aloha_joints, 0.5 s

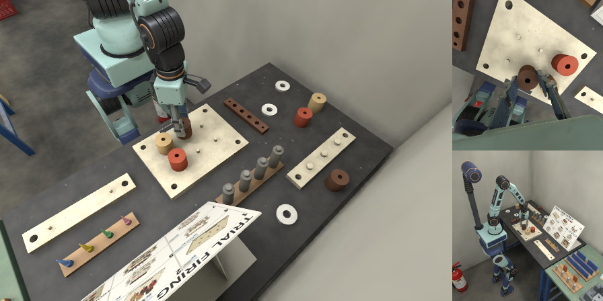R joints 21 15 16 136 -7 30 -41, 352 -33 93, 0 1 -100, 66 -75 0, 48. Torso joints 405. Base. Camera 751 -252 628, -38 39 -84, 69 73 3
[0.368, 0.256, 0.282, 2.378, -0.130, 0.518, -0.709, 0.35, 0.405, 0.000, 0.000, 0.000]

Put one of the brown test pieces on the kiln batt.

[0.358, 0.289, 0.268, 2.385, -0.151, 0.478, -0.693, 0.28, 0.405, 0.000, 0.000, 0.000]
